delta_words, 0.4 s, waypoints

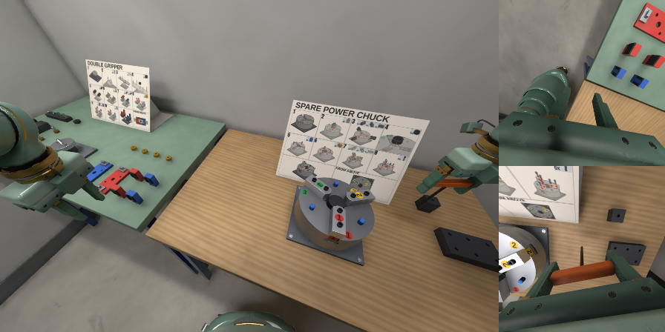R 504 355 258, 0 100 0, 100 0 -2, 89. L -373 342 200, 0 100 -1, 18 0 98, 42. Base. Camera 539, 0 72 69, 100 0 0

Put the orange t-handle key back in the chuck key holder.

R right 115 down 30 away 32 tipaway 1 cw 19 tipright 1 close 11 L right 0 B500500500
